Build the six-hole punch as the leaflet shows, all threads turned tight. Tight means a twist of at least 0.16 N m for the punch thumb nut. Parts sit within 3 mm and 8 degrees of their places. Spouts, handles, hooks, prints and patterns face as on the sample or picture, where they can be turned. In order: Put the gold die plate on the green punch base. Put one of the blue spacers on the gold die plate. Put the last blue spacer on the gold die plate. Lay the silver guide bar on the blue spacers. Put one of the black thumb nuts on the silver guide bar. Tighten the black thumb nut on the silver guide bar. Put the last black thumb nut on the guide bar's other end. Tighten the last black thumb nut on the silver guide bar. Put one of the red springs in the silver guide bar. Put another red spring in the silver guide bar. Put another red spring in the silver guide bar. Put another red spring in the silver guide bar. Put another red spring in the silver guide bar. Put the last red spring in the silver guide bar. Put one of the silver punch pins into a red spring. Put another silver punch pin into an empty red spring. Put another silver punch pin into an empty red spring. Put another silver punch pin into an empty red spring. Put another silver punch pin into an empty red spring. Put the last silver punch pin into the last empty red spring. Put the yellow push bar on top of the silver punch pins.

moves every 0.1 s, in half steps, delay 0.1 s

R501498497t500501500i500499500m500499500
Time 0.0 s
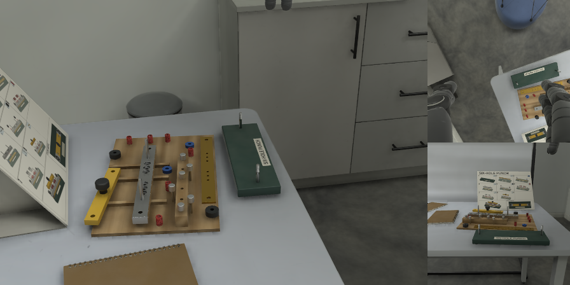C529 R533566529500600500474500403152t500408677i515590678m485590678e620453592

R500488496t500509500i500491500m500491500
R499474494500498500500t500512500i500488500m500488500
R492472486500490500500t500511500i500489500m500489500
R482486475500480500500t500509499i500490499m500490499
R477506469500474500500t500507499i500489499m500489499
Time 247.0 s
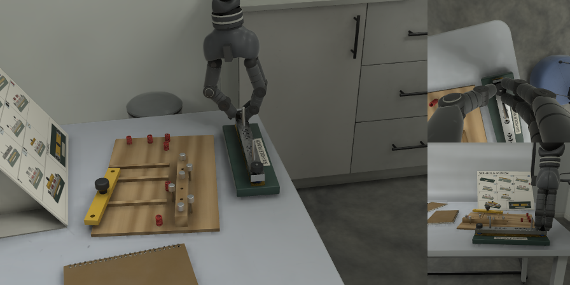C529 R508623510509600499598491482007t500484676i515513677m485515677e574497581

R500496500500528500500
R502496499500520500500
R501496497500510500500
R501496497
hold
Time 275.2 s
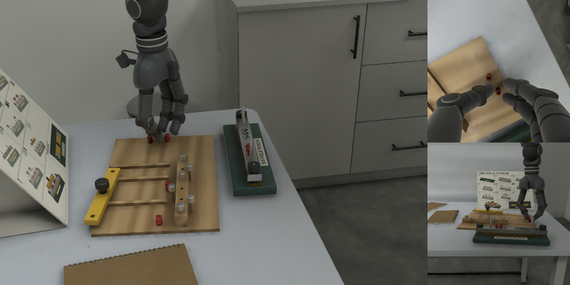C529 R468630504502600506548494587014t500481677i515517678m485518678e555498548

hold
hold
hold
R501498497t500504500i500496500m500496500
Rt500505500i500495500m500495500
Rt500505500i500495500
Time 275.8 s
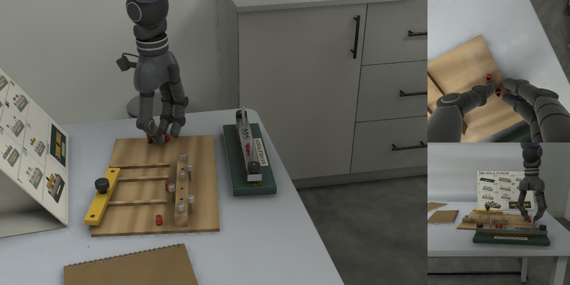C529 R468631504502600506547494588013t500481677i515517678m485517678e555498548

Rt500505500i500495500m500495500
Rt500505500i500495500m500495500
Rt500501500i500495500m500499500
Rt500502499i500499499m500498499
hold
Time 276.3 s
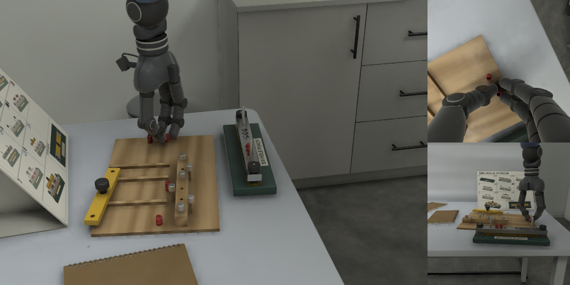C529 R468631504502600506547494588002t500487677i515509678m485513679e555498548

R502496499
R502486499
R503474497
R509456491502504499500
R522446486502510499500
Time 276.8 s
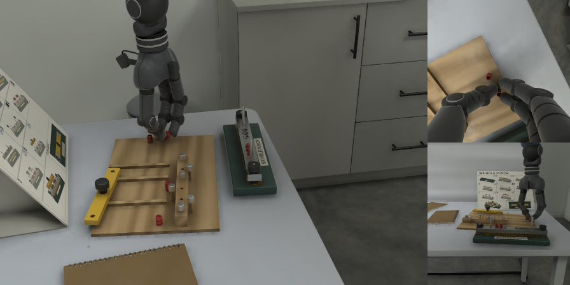C529 R468629504502600506547494588002t500487677i515510677m485513678e555497548

R543444474500520500500
R567452463500528500500e522470525
R581464457500532500500
R585474451499532498500
R587482450499532498500
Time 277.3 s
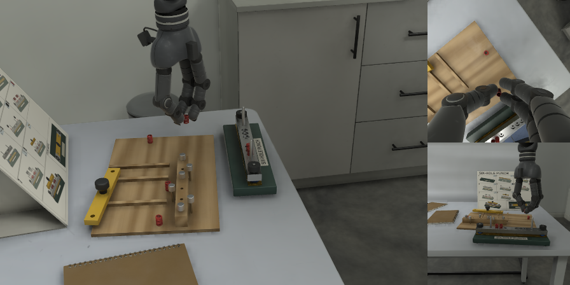C529 R482616497503600506564494577002t500487677i515510677m485513678e561488553

R587484450501534497500
R586486453499532498500
R581494455499530498500
R563512465499524498500
R543528474499516498500e492522501
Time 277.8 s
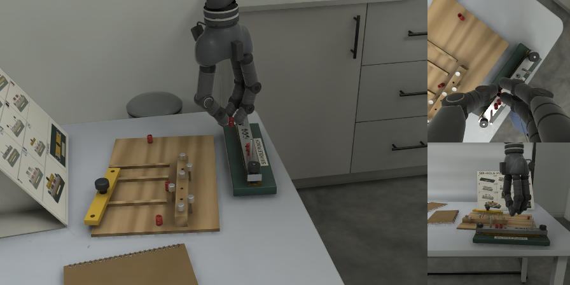C529 R504613484504600504583495555002t500487677i515510677m485513678e564488560

R524532485499508498500
R509524491499504498500
R504512498
R502502499
hold
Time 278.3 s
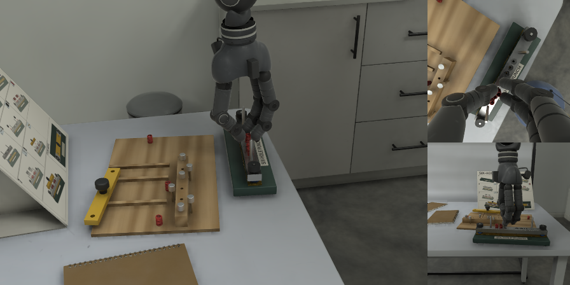C529 R510620481505600503587494548002t500487677i515510677m485513678e563492561

hold
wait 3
R501508497
R503514497
R503510497
hold
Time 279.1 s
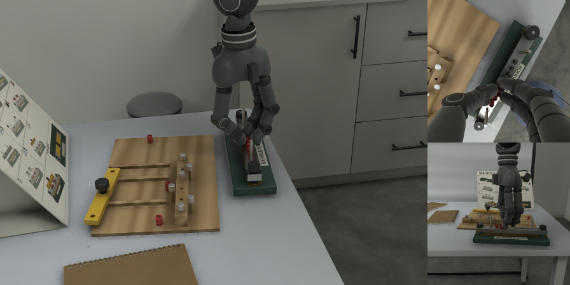C529 R510622480506600503587494548002t500487677i515510677m485513678e562494561

hold
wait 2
Rt500501499m500499499
Rt500501500m500499500
Rt500498500i500502500m500502500
Rt500497500i500503500m500503500
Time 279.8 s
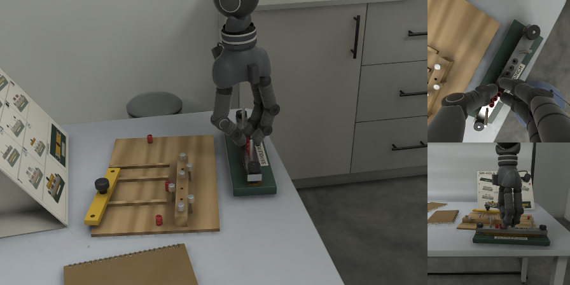C529 R510622480505600503587494548002t500487677i515510677m485514678e562494561

Rt500495500i500505500m500504500
Rm500504500
Ri500504500m500502500
Ri500503501
R499490498
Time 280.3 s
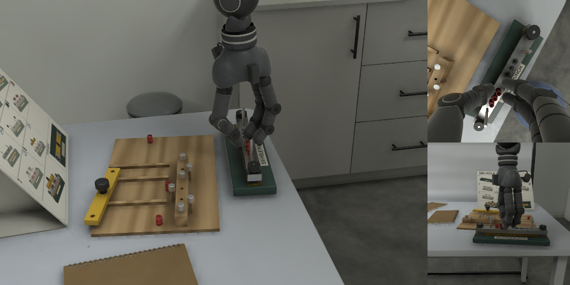C529 R510622480505600503587494548012t500482677i515515677m485518678e562494561

R499478498m500499500
R498464496500502500500
R495456494500508500500
R489458490502518499500
R486468489502530499500e497486484
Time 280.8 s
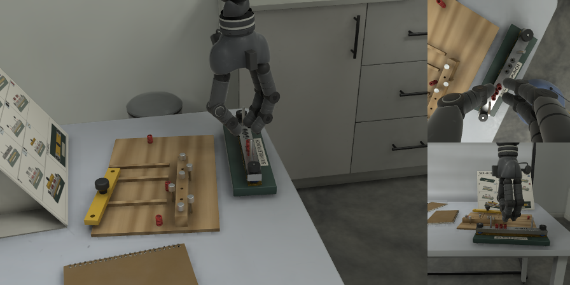C529 R509615480505600503589494545013t500482677i515517678m485517678e564491561

R484478488502536499500e499472474
R482484488502538499500e497478475
R481490487502538499500e492500482
R479494487502540499500e487516491
R481498487500538500500e487518491
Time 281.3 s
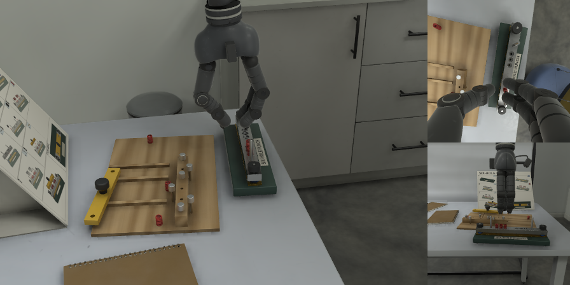C529 R504611477507600502599492513013t500482677i515517678m485517678e563486555

R480498485500538500500e487520491
R480500485502538499500e486522489
R480502485502540499500e488504479
R480502485502538499500e491494475
R480500485502538499500e490506483
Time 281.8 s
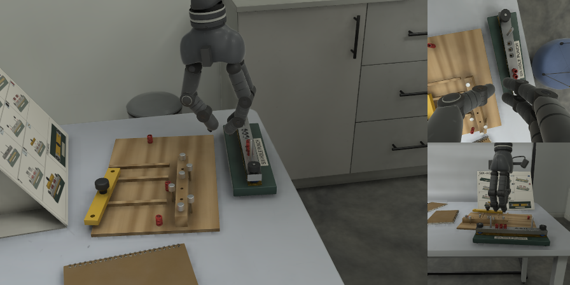C529 R498611474509600500597492476013t500482677i515517678m485517678e560489552

R481502487502538499500e489520490
R479502487500538500500e489524494
R480500485501538502500
R480500485503540501500
R483504486502540499500
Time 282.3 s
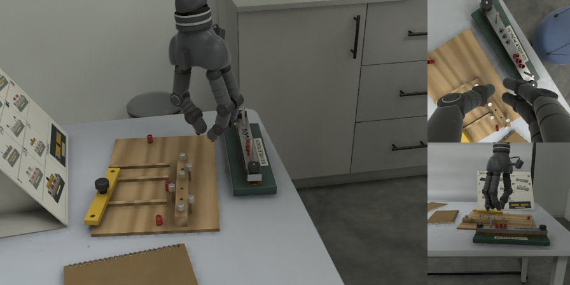C529 R492612470508600498582492444013t500482677i515517678m485517678e558492549

R481504487502538499500e492504482
R481502487500538500500e494492476
R480498485502538499500e492502482
R481500487502538499500e489520490
R479502487502538499500e488526492
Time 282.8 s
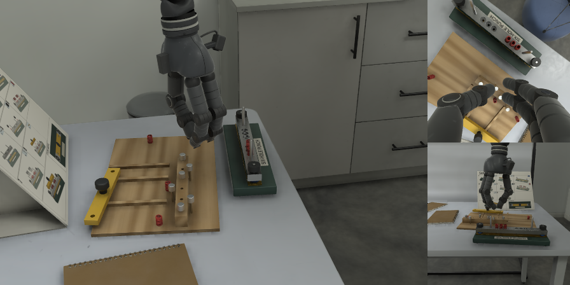C529 R487613467508600496557492418013t500482677i515517678m485517678e555493545

R479502487500540500500e489528494
R481502487500540500500
R481502487502538499500
R480502485502538499500e491506480
R480504485503538501500e494494476
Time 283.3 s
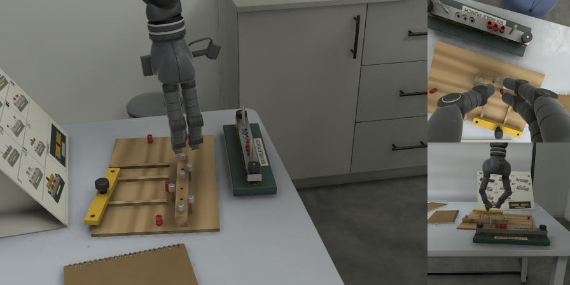C529 R481614464507600493524492403013t500482677i515517678m485517678e553499543

R483504486503538501500e492506482
R483504486502538499500e491522489
R482508488500538500500e490526492
R484510488500540500500e488530492
R484512488502540499500
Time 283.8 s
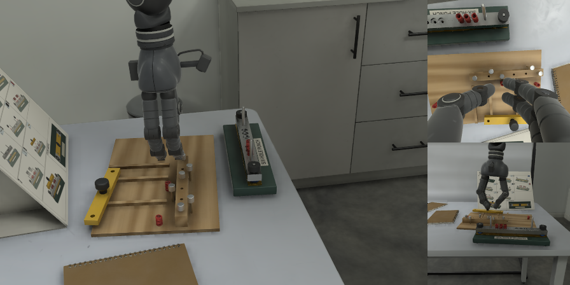C529 R476616461505600492489493401013t500482677i515517678m485517678e551500539

R486516489502538499500
R488524488502536499500
R490526492501528502500
R495528494501514502500
R499520498
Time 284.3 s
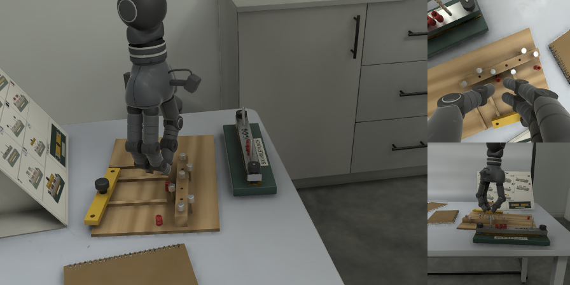C529 R472622459503600492459494409013t500482677i515517678m485517678e548508537

R501508497
hold
hold
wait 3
R501502497
R501506497
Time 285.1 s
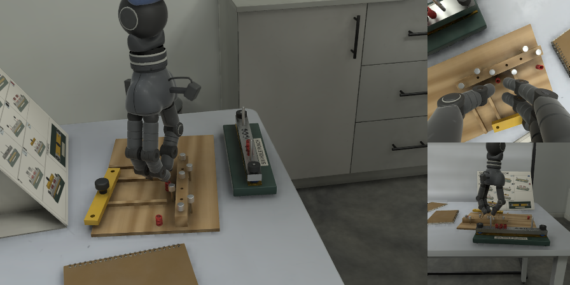C529 R472625459503600492459494409013t500482677i515517678m485517678e548511537

R501508497
R502508499
R502508499
R502508499
R501508497
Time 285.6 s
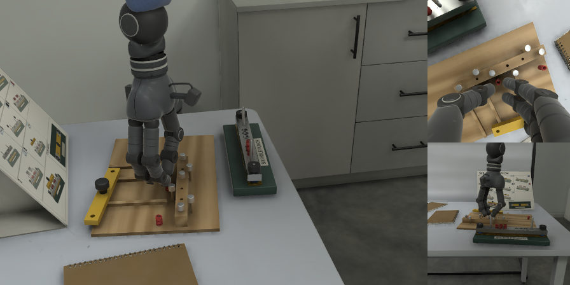C529 R472627459503600492459494409013t500482677i515517678m485517678e547512537

R501508497
R501508497
R502508499
R502508499
R501506497
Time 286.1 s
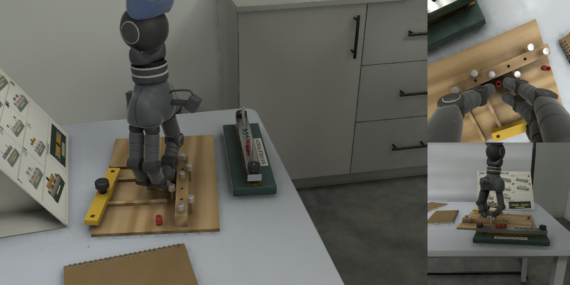C529 R472630459503600492459494409013t500482677i515517678m485517678e547514537

R501502497
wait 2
Rt500505500i500495500m500494500
hold
Rt500505500i500494500m500494500
Rt500505500i500494500m500494500
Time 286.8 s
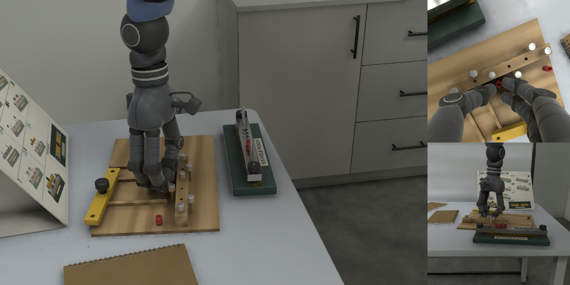C529 R472631458503600492459494409006t500485677i515514678m485513679e547515537

Rt500502499i500498499m500498499
hold
R499500498
R497498497
R493496499
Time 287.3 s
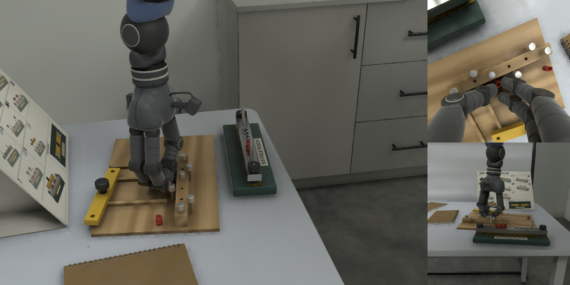C529 R472631458503600492459494409002t500487676i515513678m485509678e547515537

R491496500
R493490499
R499478498e502486495
R505462502500496500500
R512450508498486501500
